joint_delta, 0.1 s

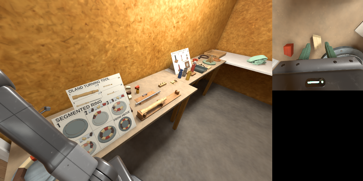R joints -28 45 84 0 51 80, 549 186 64, 0 0 -100, -79 -61 0, 44. Torso joints 453. Base. Camera -99 -52 689, 63 -49 -60, -61 -79 0

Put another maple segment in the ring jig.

R496521505500473503500 B500500500
